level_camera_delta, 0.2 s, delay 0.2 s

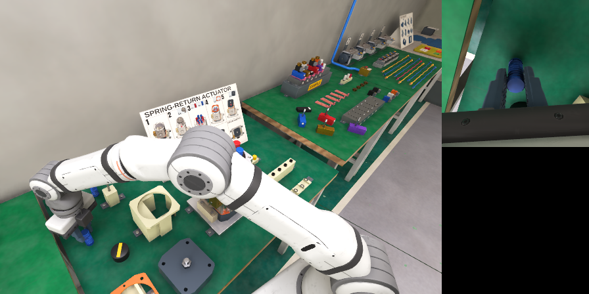R -333 656 356, 1 100 0, 30 0 95, 21. Base. Camera 1451, 5 65 76, 100 -8 0

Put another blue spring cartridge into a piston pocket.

R535442512500494500490
